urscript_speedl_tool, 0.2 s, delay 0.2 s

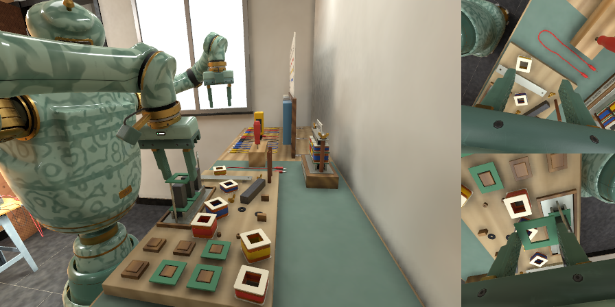R -121 171 441, 5 97 22, -98 0 22, 49. L -44 62 887, 1 100 0, 99 -1 15, 60. Base. Camera 348, -2 29 96, 100 7 0

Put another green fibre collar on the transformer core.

speedl(in_tool([-0.256, 0.069, 0.020, 0.00, 0.00, 0.00]), a=5) # right
rq_move(147) # right
speedl(in_tool([0.000, 0.000, 0.000, 0.00, 0.00, 0.00]), a=5) # left
rq_move(116) # left
set_base([0.000, 0.000, 0.00])
